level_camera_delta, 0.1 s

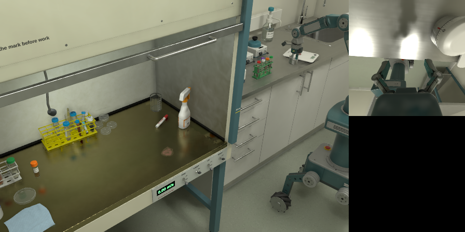R 801 986 2185, 1 100 -1, 69 0 72, 70. Base. Camera 1941, 0 55 84, 100 0 0

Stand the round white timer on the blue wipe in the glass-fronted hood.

R502471507500504500500
